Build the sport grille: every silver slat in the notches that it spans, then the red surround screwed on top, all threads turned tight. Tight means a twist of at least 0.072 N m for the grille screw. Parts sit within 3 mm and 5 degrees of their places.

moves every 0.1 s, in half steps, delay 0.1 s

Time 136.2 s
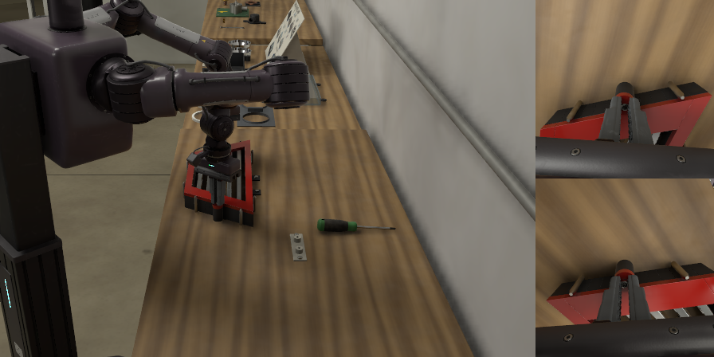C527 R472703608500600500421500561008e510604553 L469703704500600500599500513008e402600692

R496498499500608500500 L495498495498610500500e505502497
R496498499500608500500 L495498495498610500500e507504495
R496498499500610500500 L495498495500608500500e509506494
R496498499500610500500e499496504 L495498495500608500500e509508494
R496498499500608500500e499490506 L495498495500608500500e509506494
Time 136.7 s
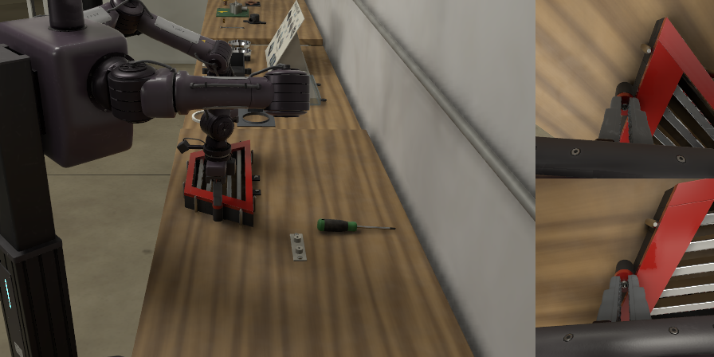C527 R472703608500600500513500599008e510608551 L469703704500600500562500421008e402599692

R496498499500608500500 L495498495500610500500e509504494
R496498499500610500500 L495498497500610502500e507508497
R496498499500610500500e499496506 L495498497500610502500e507508497
R496498499500608500500 L495498497500608500500e507504495
R496498499500608500500e500504502 L495498497500608500500e505502497
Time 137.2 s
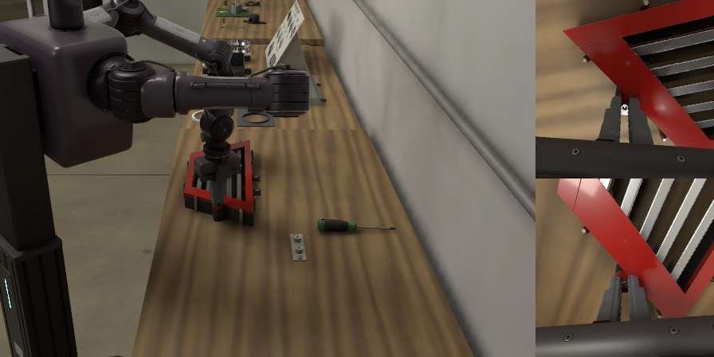C527 R472703608500600500592500539008e510607552 L469703704500600500463500407008e402600692

R496498499500610500500 L495498497500608500500
R496498499500604500510 L495498497500604500510
R496498499500578500507 L494498499500580502507
R496498499500548500500 L494498499500548502500
R496498499500524500500 L496498499500522500500
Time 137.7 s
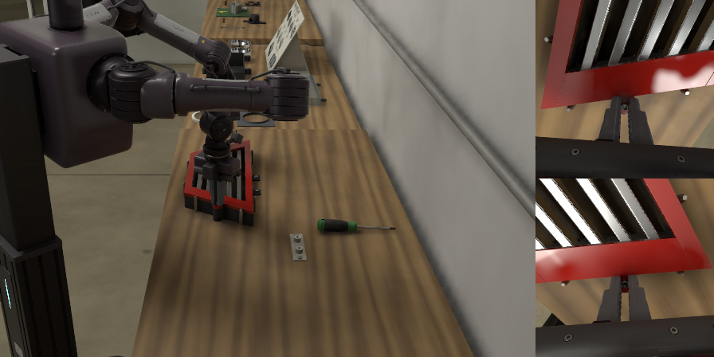C527 R472703608500600500586500449008e510609551 L469703703500600500403500475013e403596690

hold
hold
hold
hold
hold
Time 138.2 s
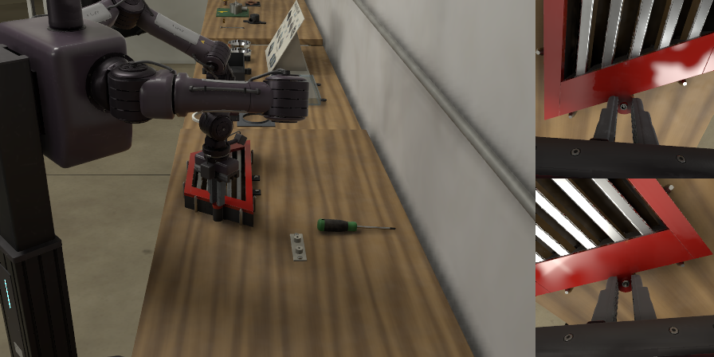C527 R472703608500600500580500440015e510610551 L469703703500600500401500485015e403595690

R498498500500454500500e501488504 L496498499500454500500
R498498500500408500500 L496498499500408500500
R498500500500392500500 L498500500500392500500
R498500500500390500500e500484508 L498500500500392500500
R498498498500392500500 L496498497500392500500
